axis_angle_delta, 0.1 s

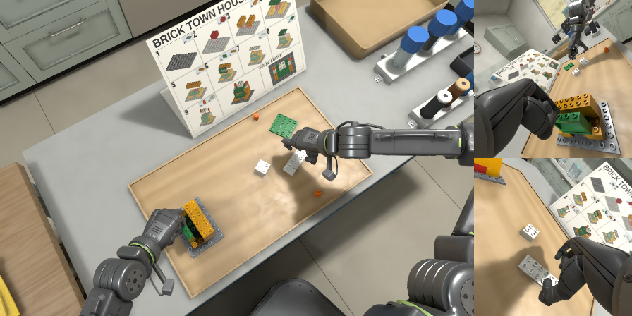R 436 -343 895, 1 0 -100, 99 15 1, 26, tips 14 13 90, 13 66 92, 6 37 62, -9 34 55, -18 33 49. L 515 1 952, 2 -32 -95, -32 90 -31, 0, tips 17 -37 67, 15 -40 104, 5 -37 62, -8 -34 55, -19 -32 50. Base. Camera 323 29 1733, 25 -28 -93, -73 -68 1

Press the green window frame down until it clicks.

right position: -0.1 -0.5 -1.2; rotation: -0.41 0.15 -0.90 1.2; gripper: 2.6; thumb: 0.0 0.0 0.1; index: 0.0 0.0 0.0; middle: 0.0 0.0 0.0; ring: 0.0 0.0 0.0; little: 0.0 0.0 0.0
left position: 0.0 0.0 0.0; thumb: 0.0 0.0 0.0; index: -0.1 0.0 0.0; middle: 0.0 0.0 0.0; ring: 0.0 0.0 0.0; little: 0.0 0.0 0.0
base: 0.0 0.0 0.0
